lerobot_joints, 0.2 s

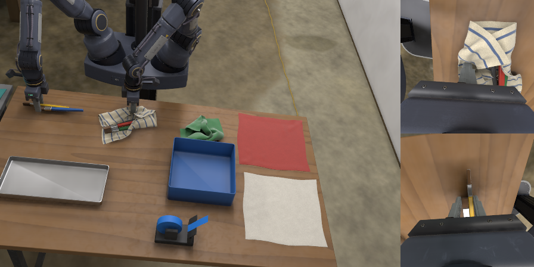R joints 25 26 8 109 -33 44 -85, 412 -345 23, 1 0 -100, -100 -1 -1, 28. L joints -26 42 6 114 -34 40 -24, 367 19 15, 0 0 -100, 99 11 0, 0. Torso joints 415. Base. Camera 1624 180 1248, -68 7 -73, -3 99 12
{"right_j1.pos": 25.3, "right_j2.pos": 25.6, "right_j3.pos": 7.8, "right_j4.pos": 108.7, "right_j5.pos": -33.1, "right_j6.pos": 43.8, "right_j7.pos": -85.2, "right_grip.pos": 25, "left_j1.pos": -26.1, "left_j2.pos": 42.1, "left_j3.pos": 5.9, "left_j4.pos": 113.5, "left_j5.pos": -34.2, "left_j6.pos": 40.5, "left_j7.pos": -23.8, "left_grip.pos": 0, "t1.pos": 415.3, "forward.pos": 0.0, "left.pos": 0.0, "turn_left.pos": 0.0}

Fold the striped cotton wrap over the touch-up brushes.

{"right_j1.pos": 25.8, "right_j2.pos": 26.0, "right_j3.pos": 7.4, "right_j4.pos": 109.5, "right_j5.pos": -33.5, "right_j6.pos": 42.5, "right_j7.pos": -84.8, "right_grip.pos": 40, "left_j1.pos": -26.1, "left_j2.pos": 42.3, "left_j3.pos": 5.8, "left_j4.pos": 113.5, "left_j5.pos": -34.1, "left_j6.pos": 40.4, "left_j7.pos": -23.8, "left_grip.pos": 2, "t1.pos": 415.1, "forward.pos": -0.1, "left.pos": 0.1, "turn_left.pos": 0.0}
